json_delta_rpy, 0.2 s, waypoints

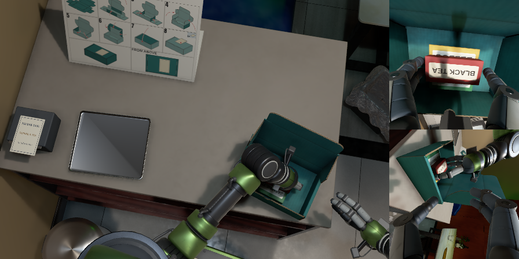R 421 -180 141, 44 86 -25, 5 25 97, 60, tips 0 -39 145, 12 38 146, -12 38 147. L 461 -13 53, 19 -2 -98, -14 -99 0, 113, tips 0 66 146, 12 -64 147, -12 -64 147. Base. Camera 134 137 1365, 28 9 -96, 33 -94 0

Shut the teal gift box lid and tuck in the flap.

{"right": {"position": {"x": 0.0, "y": -0.2, "z": 0.0}, "grip": 0.48, "thumb": {"thumb_x": 0.0, "thumb_y": -0.5, "thumb_z": -0.2}, "index": {"index_x": 0.0, "index_y": 0.4, "index_z": 0.0}, "middle": {"middle_x": 0.0, "middle_y": 0.4, "middle_z": 0.0}}, "left": {"position": {"x": 0.9, "y": -0.4, "z": 5.4}, "grip": 0.90, "thumb": {"thumb_x": 0.0, "thumb_y": -0.5, "thumb_z": 0.1}, "index": {"index_x": 0.0, "index_y": -0.1, "index_z": 0.0}, "middle": {"middle_x": 0.0, "middle_y": 0.5, "middle_z": 0.0}}}
